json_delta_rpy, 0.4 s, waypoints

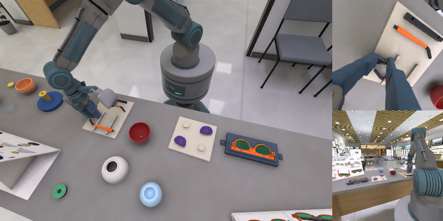R 610 -143 22, -6 12 -99, -42 90 13, 25. Base. Camera 761 366 644, -45 -33 -83, -54 84 -5

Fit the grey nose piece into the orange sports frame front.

{"arm": {"position": {"x": 0.2, "y": 1.8, "z": 8.0}, "rotation": {"roll": 0.0, "pitch": -0.1, "yaw": -0.2}, "grip": 0.17}, "base": {"forward": 0.0, "left": 0.1, "turn_left": 0.0}}
